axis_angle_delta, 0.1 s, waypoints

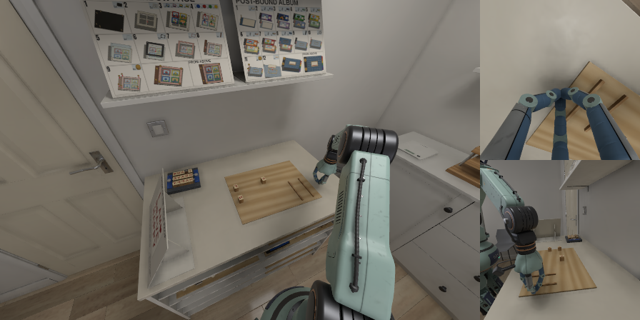R 425 -461 53, 1 0 -100, 2 100 0, 0, tips 0 -6 147, 7 5 147, -7 5 147. Base. Camera 47 177 722, 70 -29 -65, -39 -92 0

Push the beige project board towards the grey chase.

position: -0.5 0.2 -2.0; rotation: 0.87 -0.48 0.11 0.7; thumb: 0.0 0.4 -0.2; index: -0.4 -0.2 -0.3; middle: 0.6 -0.4 -0.3
base: 0.0 0.0 0.1
